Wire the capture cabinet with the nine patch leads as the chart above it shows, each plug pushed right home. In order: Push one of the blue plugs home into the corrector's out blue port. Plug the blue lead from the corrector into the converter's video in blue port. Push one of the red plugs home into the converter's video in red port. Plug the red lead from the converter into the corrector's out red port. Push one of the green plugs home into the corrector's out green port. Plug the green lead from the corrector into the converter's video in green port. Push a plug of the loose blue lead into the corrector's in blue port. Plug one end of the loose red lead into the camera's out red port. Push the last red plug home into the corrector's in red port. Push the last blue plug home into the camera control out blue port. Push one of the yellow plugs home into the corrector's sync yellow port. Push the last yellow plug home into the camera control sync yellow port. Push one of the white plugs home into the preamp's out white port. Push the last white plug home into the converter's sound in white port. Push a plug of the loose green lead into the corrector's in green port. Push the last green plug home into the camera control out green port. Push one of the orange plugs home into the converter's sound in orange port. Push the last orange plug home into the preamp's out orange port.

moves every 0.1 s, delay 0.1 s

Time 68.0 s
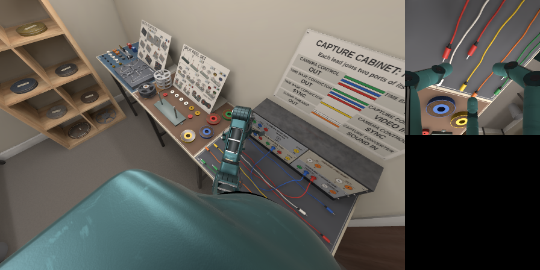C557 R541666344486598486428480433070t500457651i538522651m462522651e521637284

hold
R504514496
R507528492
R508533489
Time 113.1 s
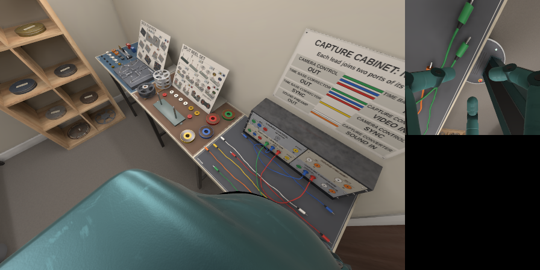C557 R587675233494600496422492438048t500467639i528516638m472516639e520648239

R511493503505497493500i491495498m509495498
Rt500503499i495497499m505497499
Rt500503500i495497500m505497500
Rt500505500m502499500
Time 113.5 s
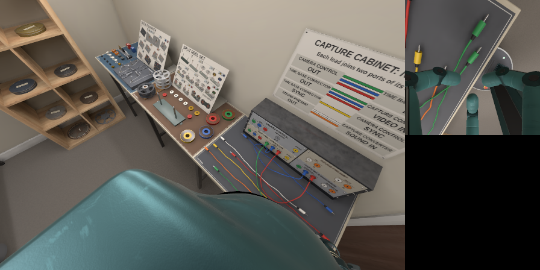C557 R590674234500600500423500436031t500473637i520511636m480511637e521648238

Rt500502500i499500500m501500500
R499501500500501501500t500503499i499499499m502499499
R493506499497502505500t500498504i503502503m498501503
R486511498493503509500t500489511i511507510m489506510
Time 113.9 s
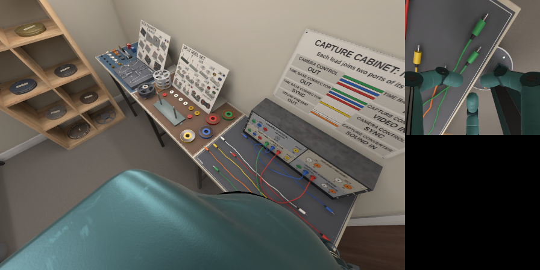C557 R588675233497600498422496437028t500476637i519511637m481511637e521648238

R483514497492504510500t500482513i515509512m485509512
R485514498492504510500t500485510i516509512m484509512
R491515499m489506506
R498515500498501502500
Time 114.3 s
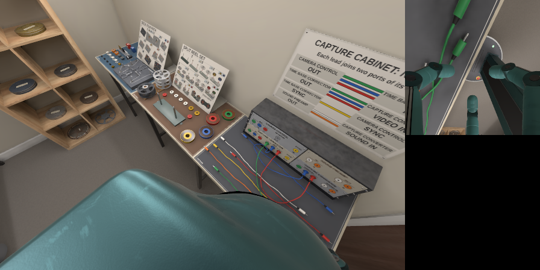C557 R582681232484598488421480442066t500459651i536521651m465520651e519649240

R500511500
R500506501
R500503500t500498500
Rt500497500
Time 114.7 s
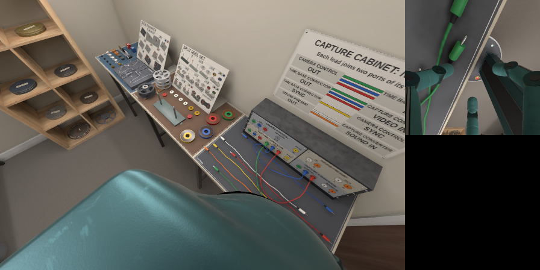C557 R582684232484598488421480443068t500459651i537522652m463522651e518649240

R498501497t500496501
R497501494t500496501
R496501492
R497501491
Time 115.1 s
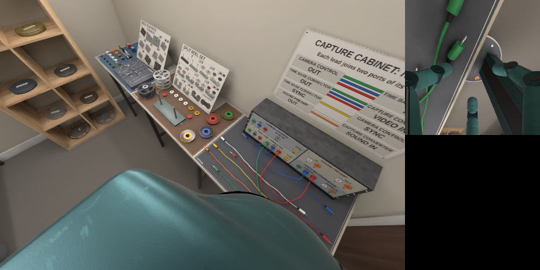C557 R581684230484598488421480442071t500454651i537522652m463522651e517649240

R499502495
R500501500
R500500501t500501500
R500497500
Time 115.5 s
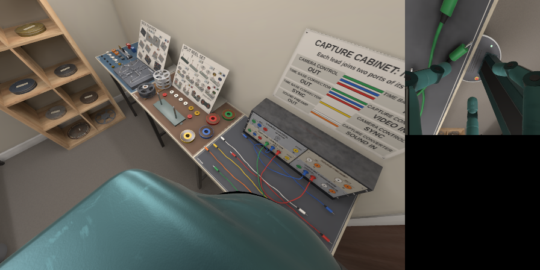C557 R581684230484598488421480443071t500455651i537522652m463522651e517649240

R500490500t500501500
R501483501500501500500t500504496i498499496m503499496
R508482502503503496500t500508491i493496489m507496489
R515486504506505491500t500512486i490494485m510494486
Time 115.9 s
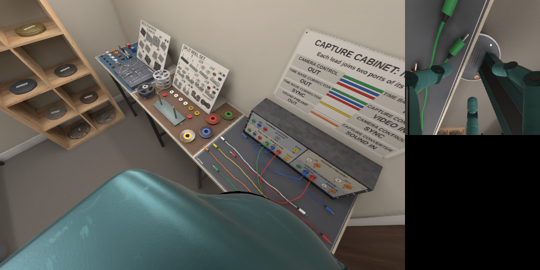C557 R582678230486599490419483444063t500459648i534520648m466520647e519649239

R517488504507507489500t500512489i491495489m510494490
R516489504507507489500t500509493i491495494m509495495
R510493503505504493500t500505498i491495498m509495498
Ri495497499m505497499
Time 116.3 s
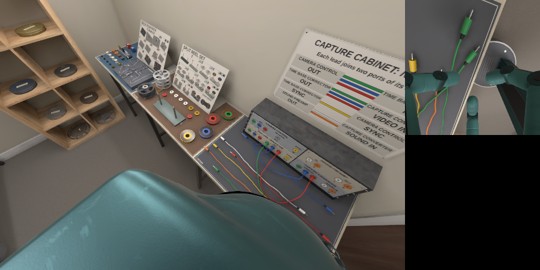C557 R589674232500600500413500450035t500473637i522513637m479512637e519649239

Rt500502500i495497500m504498500
Rt500505500m502499500
R500502500t500503500i501500500m499500500
R500512501
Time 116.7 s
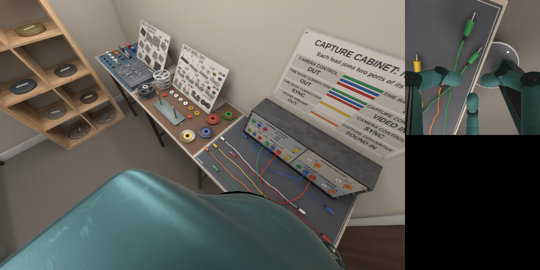C557 R589674232500600500413500450029t500476637i519511637m481511637e518649239

R501522501
R501527501
R501527502499501500500
R501523501
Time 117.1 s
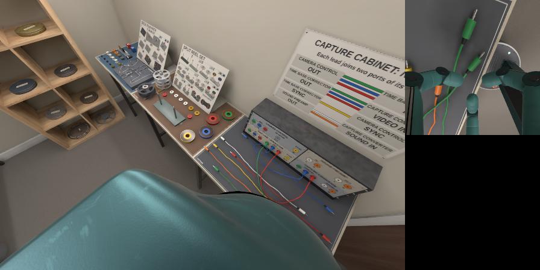C557 R590685233499600500413499451032t500476637i521512636m479512637e514649240

R500518500500500500500
R499513500
R500509500
hold
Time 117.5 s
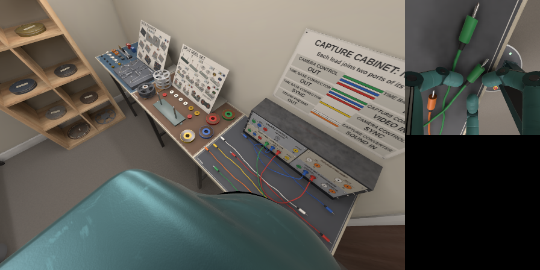C557 R590691233499600500413499451032t500476636i521512636m479512637e513649241

R500501500
Rt500502500i498499500m502499500
Rt500504500i496498500m504497500
hold
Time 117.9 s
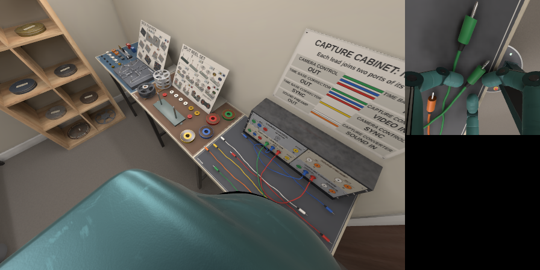C557 R590691233500600500413500451027t500478636i519511636m481511637e513649240

Rt500504500i496498500m504497500
R499501500t500504500i496498500m504497500
Rt500504500i496498500m504497500
Rt500504500i496498500m504497500
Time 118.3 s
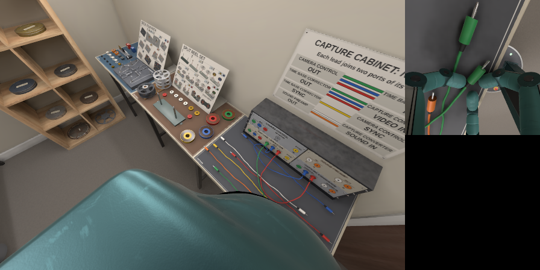C557 R590691233500600500413500451018t500482636i515509636m486508636e513649241

Rt500504500i496498500m504497500
Rt500504500i496498500m504497500
Rt500499500i496497500m504497500
Ri500500499m504497500
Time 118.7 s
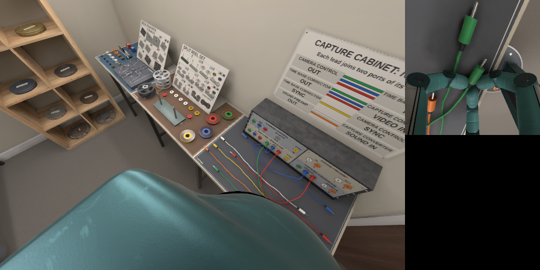C557 R590691233500600500413500451011t500484637i513507637m490506637e513649241

Rm504497500
Ri501501500m504497500
Rm504498500
Rm504498500
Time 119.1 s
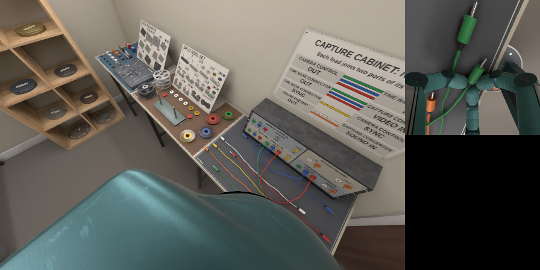C557 R590691233499600500413499451009t500482636i513507636m495503637e513649241

Rm504497500
Rt500501500m501500500
Rt500503499i497498498m503498498
Rt500506497i493496496m505497495
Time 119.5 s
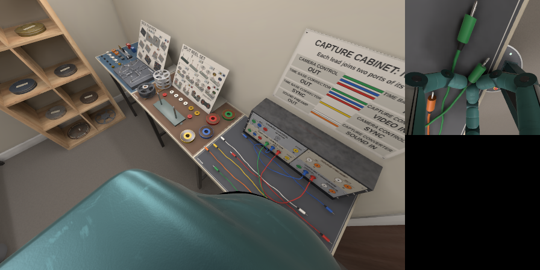C557 R590691233499600500413499451008t500483636i513507636m496502636e513649241

Rt500507496i492495494m507496493
Rm507496494
Rt500504498i496498498m505497496
hold
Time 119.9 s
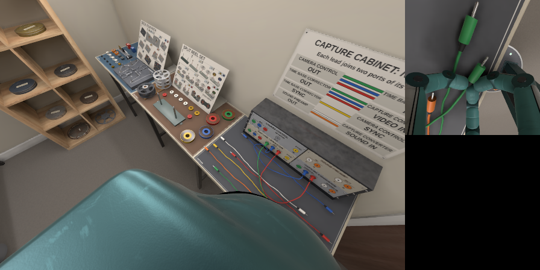C557 R589691233499600500413499451004t500484635i510506634m497502635e512649241

hold
R500496500
R500491501
R501485503
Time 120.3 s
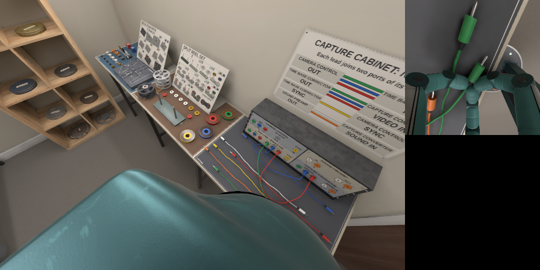C557 R589688233499600500413499451004t500484636i510506635m497502636e513649240

R502481506499498499500
R504479513495489497500
R505479522491478495500
R507482532488469493500
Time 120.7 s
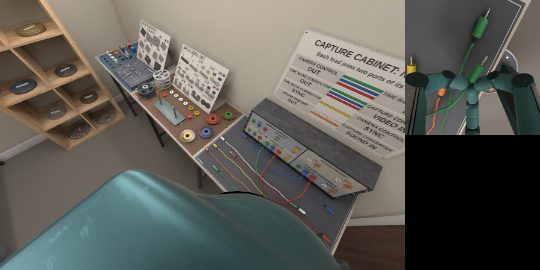C557 R591681239504600493422499437004t500484636i510506635m497502636e515649241

R508485539485463492500
R510488544484461491500t500505498i495497497m506496496
R511491548485461491500t500506497m507496495
R512495550485462491500i494497496m507496494
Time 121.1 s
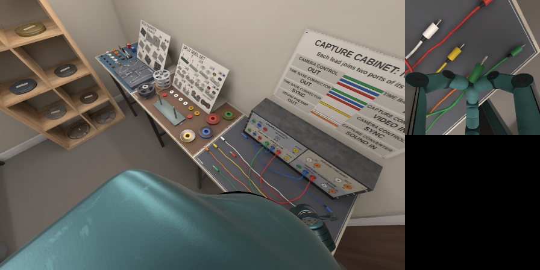C557 R597675260529593477474485405003t500485636i509505635m497502636e517649243

R513498552484461491500t500507497m508496494
R515500552485461491500
R515502551485461491500
R516505548485461491500i494496496
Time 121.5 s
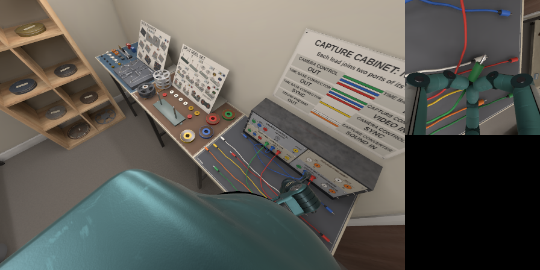C557 R604675282555581480527461412003t500485636i509505635m497502636e523648249

R517507545485462491500
R517510539488468493500t500507496
R517512534491476495500
R515512525495487497500
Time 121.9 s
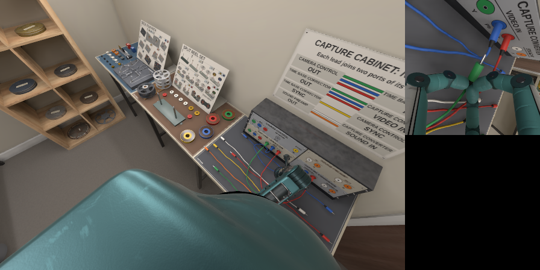C557 R611679297567574492553445436002t500485637i509505635m497502636e529646255

R512511516
R507506508t500506497i495497497m507496495
R502502502501500500500t500505497i496498497
Rm506496495
